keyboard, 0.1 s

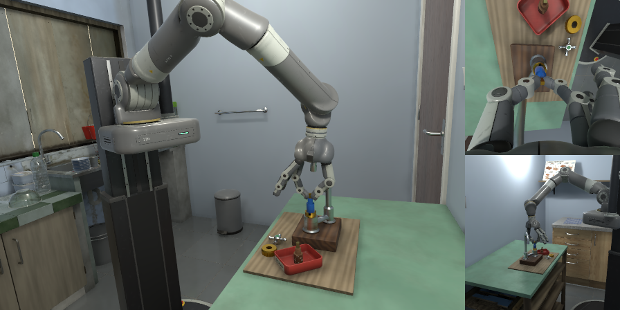R 216 304 842, -10 99 4, -90 -11 42, 0, tips 0 -14 174, 30 96 176, 0 10 177, -30 97 176. Base. Camera 473, -1 20 98, 100 8 0

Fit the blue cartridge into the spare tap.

> d1 f2 x1
